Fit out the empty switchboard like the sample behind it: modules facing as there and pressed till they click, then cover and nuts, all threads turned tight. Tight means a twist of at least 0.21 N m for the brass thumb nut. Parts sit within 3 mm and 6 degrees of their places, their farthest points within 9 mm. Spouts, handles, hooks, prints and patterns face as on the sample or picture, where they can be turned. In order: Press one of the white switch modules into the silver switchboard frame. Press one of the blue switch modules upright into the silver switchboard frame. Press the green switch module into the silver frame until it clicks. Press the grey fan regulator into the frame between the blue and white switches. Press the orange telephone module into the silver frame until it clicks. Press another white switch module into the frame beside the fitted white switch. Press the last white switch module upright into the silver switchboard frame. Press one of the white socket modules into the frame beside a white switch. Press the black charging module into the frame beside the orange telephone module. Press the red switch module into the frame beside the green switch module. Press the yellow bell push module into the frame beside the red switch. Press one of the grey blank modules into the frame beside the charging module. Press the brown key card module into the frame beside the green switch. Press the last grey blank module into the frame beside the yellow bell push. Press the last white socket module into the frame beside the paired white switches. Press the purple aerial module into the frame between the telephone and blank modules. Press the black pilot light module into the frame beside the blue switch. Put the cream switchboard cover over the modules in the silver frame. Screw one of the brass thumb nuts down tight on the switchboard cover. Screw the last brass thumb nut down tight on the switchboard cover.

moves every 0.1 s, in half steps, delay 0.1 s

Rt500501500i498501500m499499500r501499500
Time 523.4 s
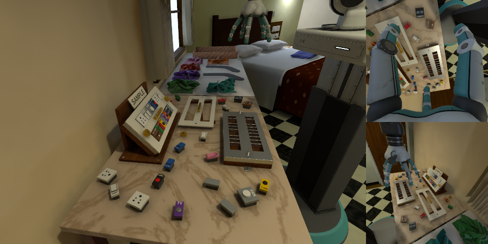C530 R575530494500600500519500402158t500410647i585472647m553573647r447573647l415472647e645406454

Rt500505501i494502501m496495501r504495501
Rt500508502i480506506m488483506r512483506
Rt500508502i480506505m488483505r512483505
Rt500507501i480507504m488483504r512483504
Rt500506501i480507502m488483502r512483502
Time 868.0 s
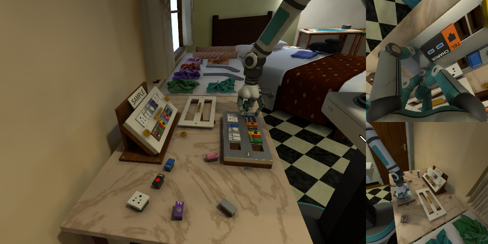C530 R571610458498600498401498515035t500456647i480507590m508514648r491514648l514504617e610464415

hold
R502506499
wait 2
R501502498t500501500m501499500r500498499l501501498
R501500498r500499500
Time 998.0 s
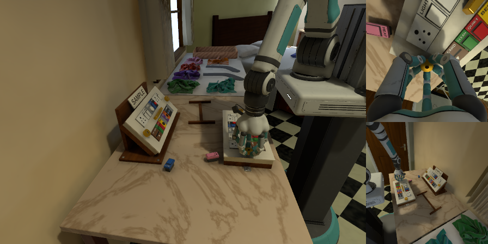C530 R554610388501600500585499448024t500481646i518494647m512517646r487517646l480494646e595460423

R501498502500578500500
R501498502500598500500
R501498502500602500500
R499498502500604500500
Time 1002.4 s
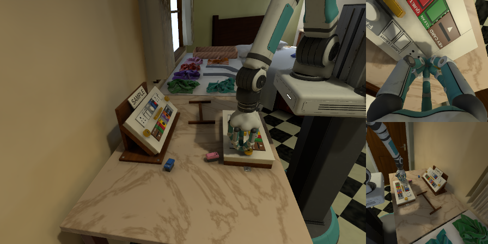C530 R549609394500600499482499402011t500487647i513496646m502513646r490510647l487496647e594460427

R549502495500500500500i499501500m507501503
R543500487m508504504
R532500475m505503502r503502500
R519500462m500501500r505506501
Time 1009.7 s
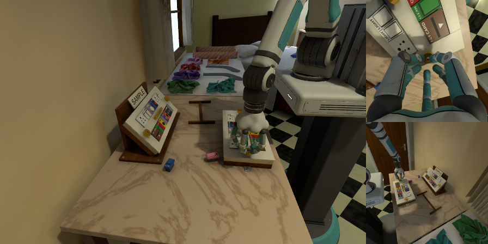C530 R553606387500600500501500400031t500476647i522493646m513519646r486518647l478493647e597459424

R508506508500476500500r499502500
R503510505500476500500
R502512501500478500500
R500512500500482500500
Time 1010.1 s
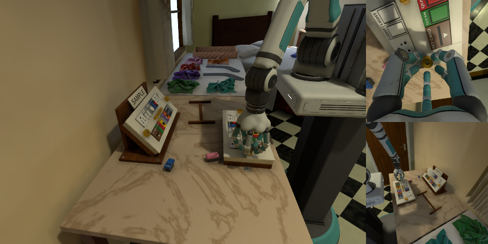C530 R554608388500600500521500402039t500472647i526492646m516522647r484522647l474492647e597459424

R501510502500488500500
R501506502
hold
hold
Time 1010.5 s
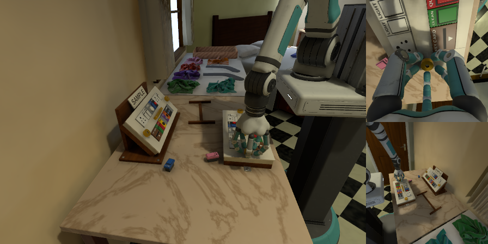C530 R554610388500600500530500405039t500472647i526492647m516522647r484522647l474492647e595461423

hold
Rt500504500i497501500m498497500r502497500l504501500
R502500501t500505500i495501500m497496500r503496500l505502500
R502500501500502500500t500505500m497496500r503496500l505502500
R501500502500504500500t500505500i495502500m497495500r503496500l506502500
R501500502499508502500t500505500i495502500m497495500r503496500l506502500
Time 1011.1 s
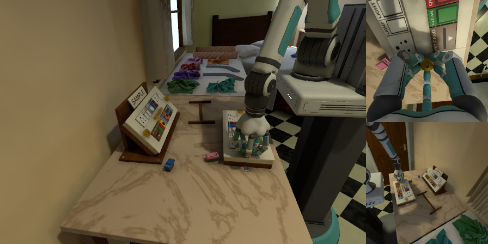C530 R554610388500600500529500404031t500477647i522492647m513519647r486519647l478493647e595461423

R501500502499516502500t500505500i495502500m500499500r500499500l501500500
R501500502500538500500t500506497i492503496m495493495r505492495l509502495
R501500502498560499500t500511493i484506490m489486490r510485490l518505489
R502500501498570499500t500516490i479509485m484481485r513479485l524505485
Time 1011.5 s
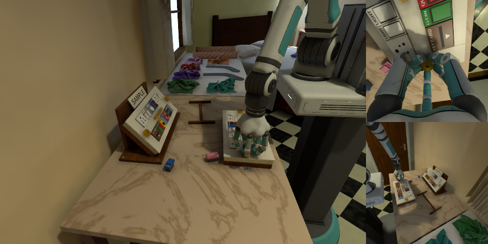C530 R554610388500600500513500401027t500480648i519493647m514517647r488519647l480495647e595461423

R502498501500574500500t500515491m483484487r510478487l524503486
R502496501500574500500i483513487m481486487r507477487l524500486
R502496501500570500500i485516488m478489487r504475487l524495487
R499496502500554500500i487520489m476492488r501475488l525491488
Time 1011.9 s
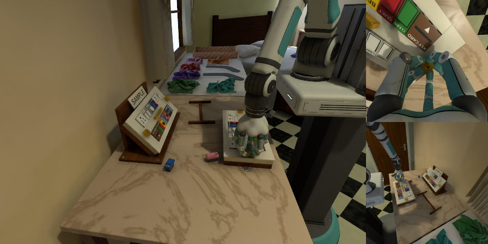C530 R554611388500600500460500408024t500481646i515487645m518511645r495520645l480501646e595461422

R502498501500486500500i489522490m473495489r498473488l525487488
Ri490525490m472496488r496472488l525483488
hold
R501498502t501515491i489524489m473495488r498472487l527486486
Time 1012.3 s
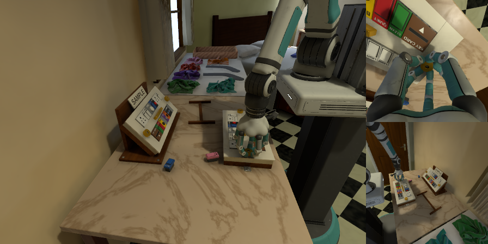C530 R554611388500600500456500410024t500481646i514487645m517511645r495520645l480501646e595461422

hold
Rt501511494i489514492m483493491r503481490l520495490
R501498502500502500500t500503498i497504498m496497498r500494498l506498498
Rt500499500i501500500m502499500r500501500l500501500
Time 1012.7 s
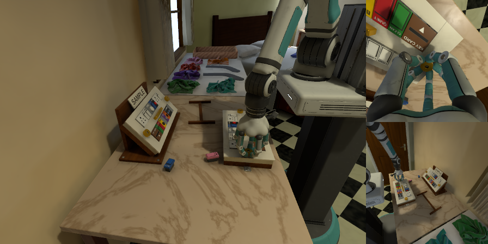C530 R554611388500600500456500410024t500480646i514487645m515513646r494520645l480500646e595461422

R501498502500500500500r499500500l499500500
R501496502i501501500r499500500l499499500
R501492502t500499500i501501500m500500499r498500500
R501484502t500497500i503500500m501502499r497502500l497498500
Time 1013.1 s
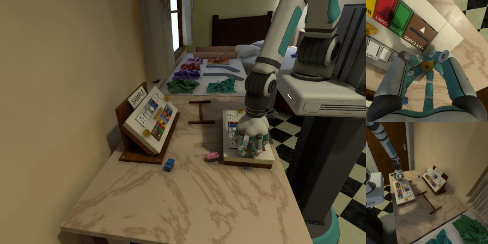C530 R554610388500600500457500410028t500479646i516486645m518513646r494522646l478500646e595461422

R501470502t500493500i509501500m502508499r492504500l494495500
R505456504t500490500i513502501m503512500r490506500l491493500
R518432511t500489500i514502501m503513501r489506500l491492500
R532414521500502500500t500493500l493494500
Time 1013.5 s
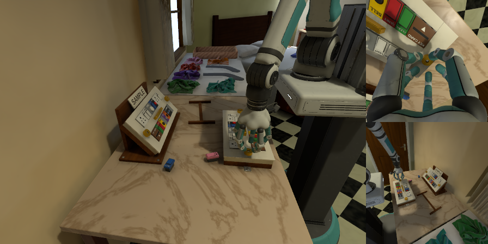C530 R555603389500600500456500410043t500470646i526488646m520522645r485526646l471494646e599458426

R542410528m501505501
R542422530500502500500i503501500
R526450519501502498500
R509478506501502498500l500499500
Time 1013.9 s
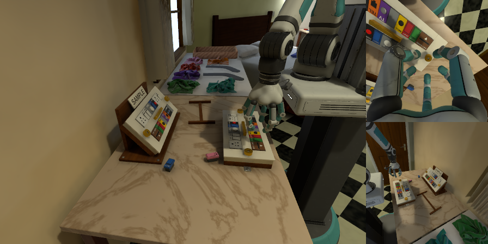C530 R563585394499600500455499411054t500465646i533489646m521528646r480529646l466490646e617451440

R500494500
hold
hold
hold
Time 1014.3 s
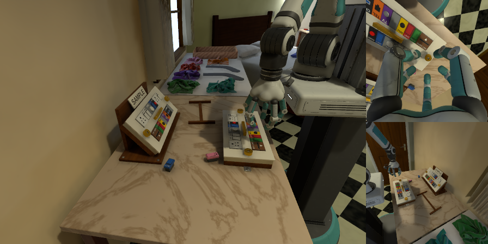C530 R563583394500600500454500411055t500465646i534489646m521528646r480529646l466489646e619450442

R501498502
hold
hold
hold
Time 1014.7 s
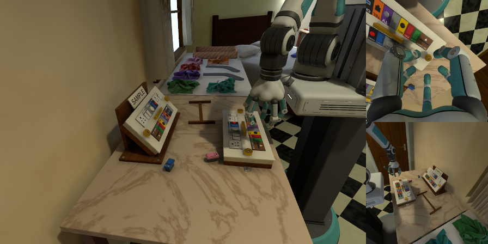C530 R563583394500600500454500411055t500465646i534489646m521528646r480529646l466489646e619450442

hold
hold
hold
hold
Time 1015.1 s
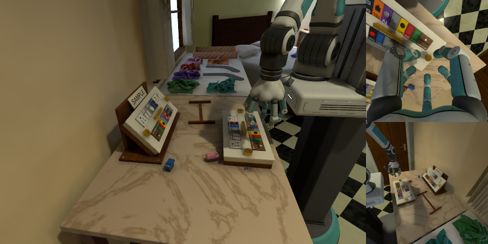C530 R563583394500600500454500411055t500465646i534489646m521528646r480529646l466489646e619450442

done
